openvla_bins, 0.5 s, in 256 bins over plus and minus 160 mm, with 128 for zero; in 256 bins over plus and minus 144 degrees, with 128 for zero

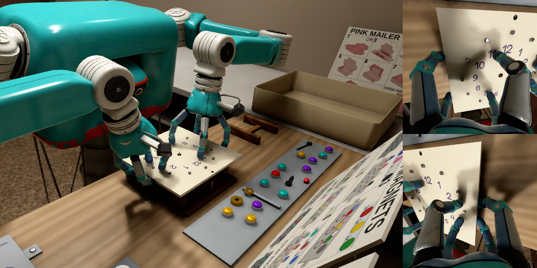R -106 69 625, 19 69 69, -98 20 6, 38, tips 0 -25 123, 26 0 123, 0 26 123, -26 0 123. L -7 20 729, -16 93 34, 9 36 -93, 107, tips 0 60 123, 60 0 123, 0 -60 123, -60 0 123. Base. Camera 419, 6 -89 -46

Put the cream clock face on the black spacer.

128 137 132 128 128 128 47 128 128 128 128 128 128 128 127 129 128 128 128 127 137 133 128 128 128 186 128 128 128 128 128 128 128 129 128 128 128 128 128 128 128
